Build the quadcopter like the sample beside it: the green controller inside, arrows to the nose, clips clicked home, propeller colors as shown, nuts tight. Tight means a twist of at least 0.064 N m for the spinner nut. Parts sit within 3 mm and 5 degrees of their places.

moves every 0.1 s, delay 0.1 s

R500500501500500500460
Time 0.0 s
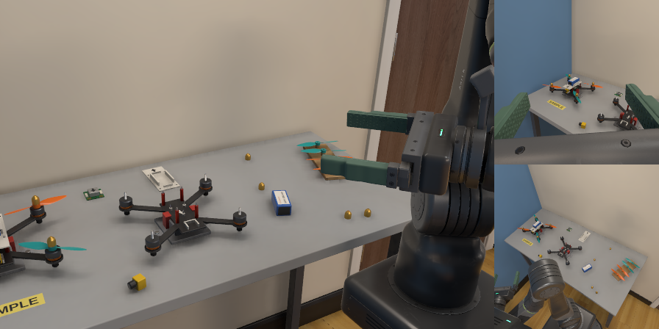C527 R530563394408507539538490592110e592504442

R494500508499501500460
R485501517498502499460
R475502528498503498460
R468504537497504497466
R464507541496505497500
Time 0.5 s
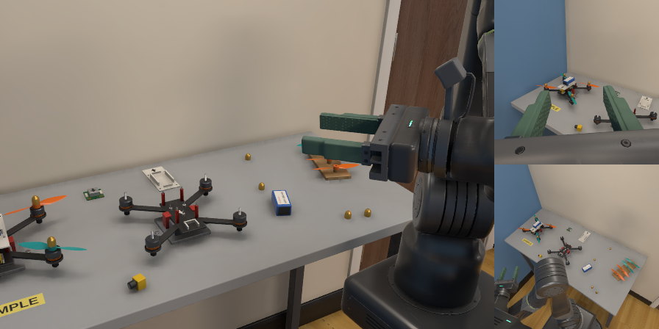C527 R522564403410510542542491591049e593504447

R463509542496505497500
R463509541495505497500
R464510541495505497500
R464512541496506496500
R464513541495506496500
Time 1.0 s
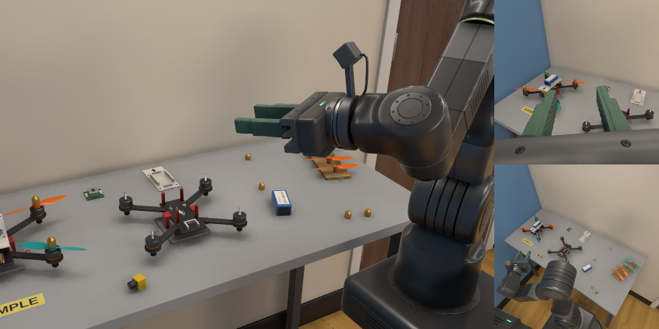C527 R501569425416519550550496586044e598504451

R463515541495506496500
R461516543495506496500
R460518544495506496500
R460520545495507496500
R460521545494507496500
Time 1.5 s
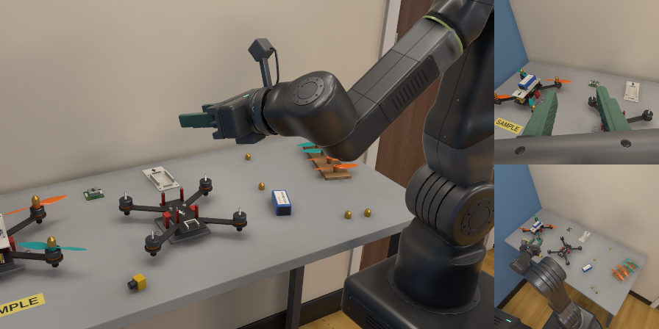C527 R480578448424530558560499580044e591504443

R460522544494507496500
R461523544494507496500
R461524543495507496500
R462526543495507496500
R462527542494507496500
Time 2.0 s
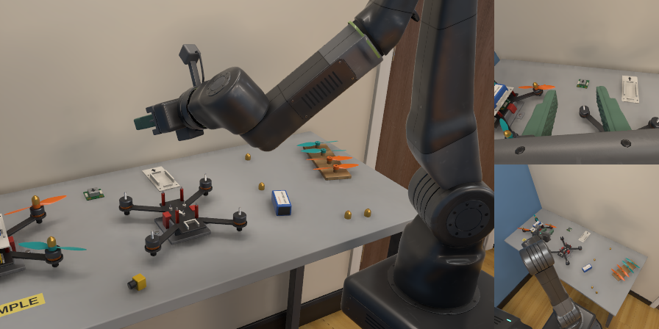C527 R457591471436543564571501571044e567507441

R463528541494507496500
R464530540495507496500
R464533540495507496500
R465535539495507496500
R466537537495506496500
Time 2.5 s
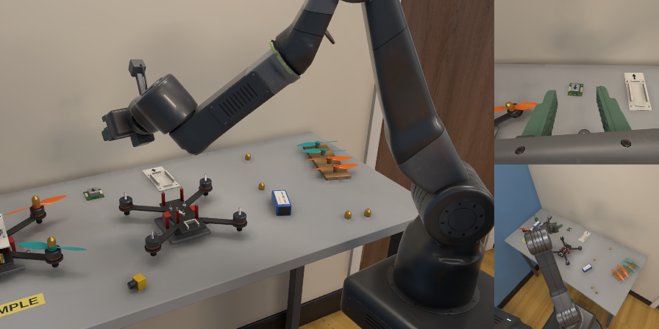C527 R437607493449554566580502560044e540518447

R467538535495506497500
R469542533495506497500
R472545532496506497500
R476545527496506497500
R480542521496505497500
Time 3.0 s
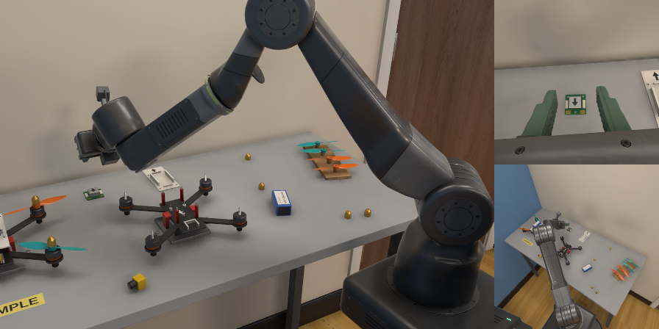C527 R419630512461563566586501551044e516537456

R486535514498503498500
R492526509499502499500
R496514505
R499504502
R501500500
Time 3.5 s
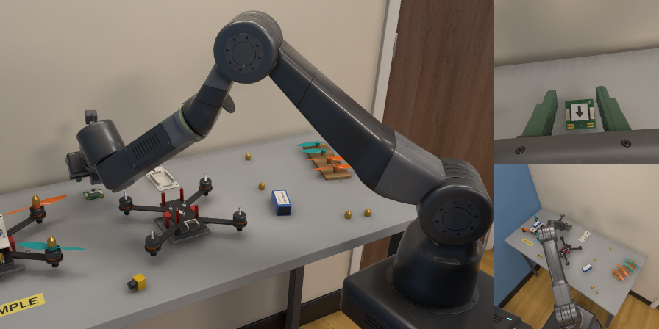C527 R413645518466567566589500546044e504552460

hold
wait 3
R502497499
hold
hold
hold
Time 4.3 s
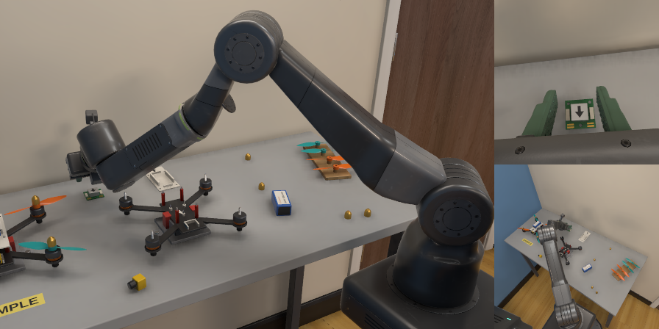C527 R413645518465567566588500547044e504552460

R502507500
R503514499
R503516499
R502513499
R501509500
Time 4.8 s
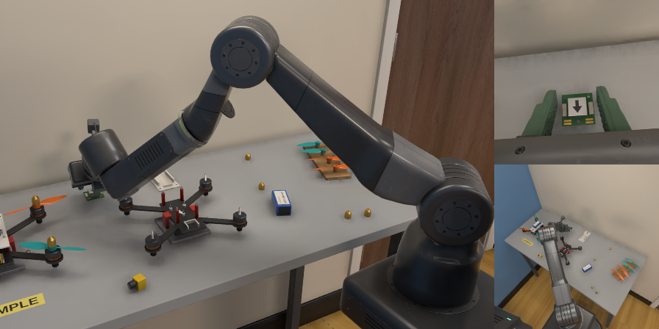C527 R414651518466567566589500547044e503554461

R501504500
hold
hold
hold
R501499499499500500472
hold
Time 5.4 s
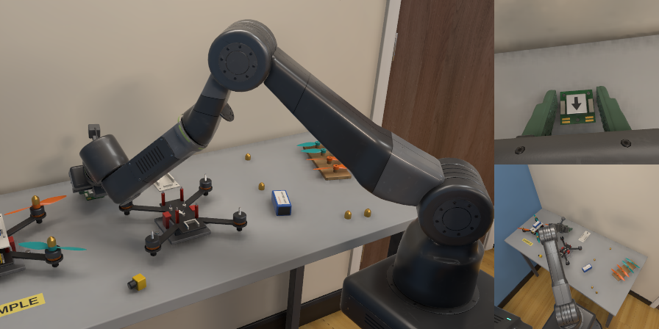C527 R414653518466567566588500547044e502556461

hold
hold
hold
hold
R501495500501500500493
R501489500501500500504
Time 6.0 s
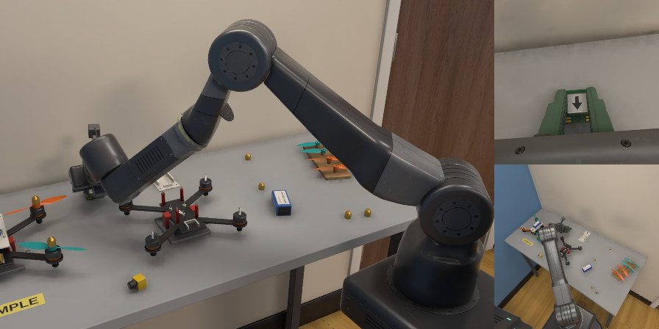C527 R414653518466567565588500547022e502556461

R505480498
R512472494
R523469487
R535468480
R544471476499499500500
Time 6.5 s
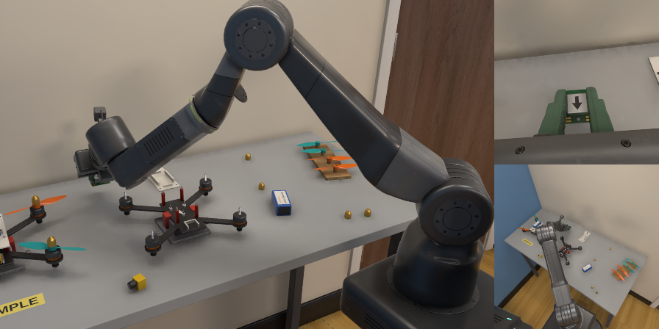C527 R421640514465567566588500547022e508546459

R547475474
R549481472500499500500
R550486471
R551491471
R552497471500499500500
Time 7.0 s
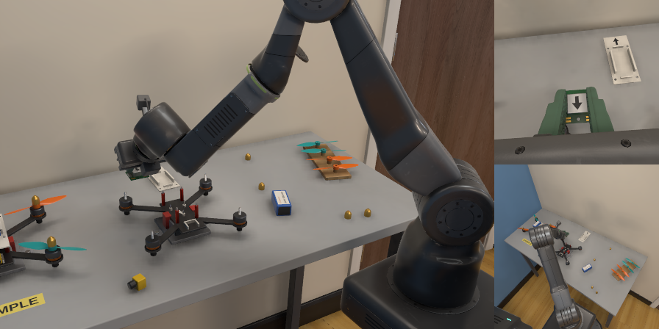C527 R447629499464567565587500549022e528526452

R548506474
R540515478
R528520485499500499500
R515521492
R506516497
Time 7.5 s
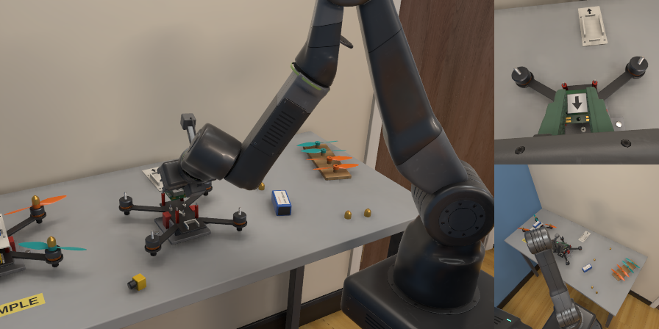C527 R468635488463567564587500550022e538519448

R502507499
hold
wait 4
R501500501
hold
hold
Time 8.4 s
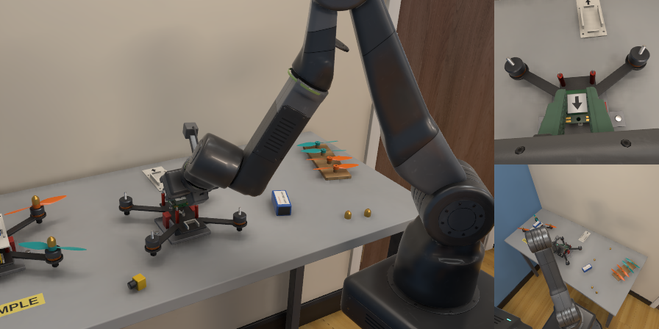C527 R468638488463567564587500550022e535521448

hold
R501500500
R502502499
R503504499
R502505500501499501500
R501504500
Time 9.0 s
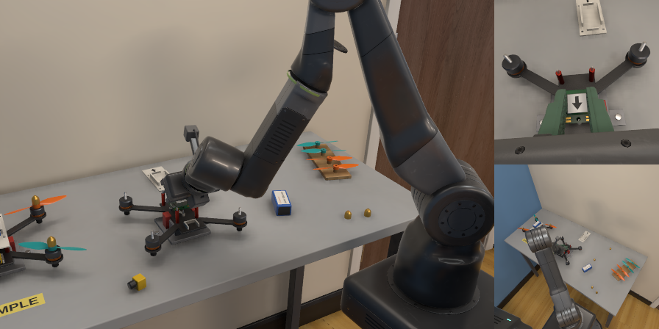C527 R469640487463567564587500550022e534521448

R501504500500500500500
R501504500
R501504500
R501503501
R501502501
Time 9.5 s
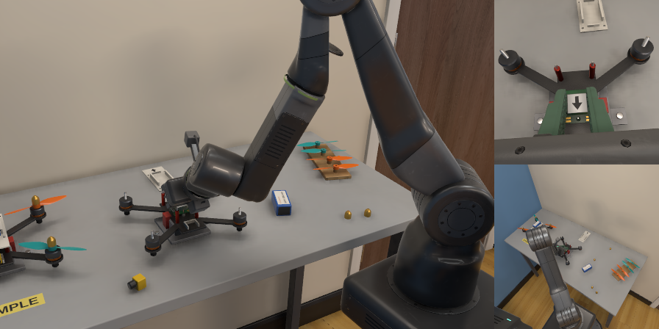C527 R469642487463567565587500550022e532523449

R501501500
hold
hold
R501499500
hold
hold
hold
R501499500500500500520
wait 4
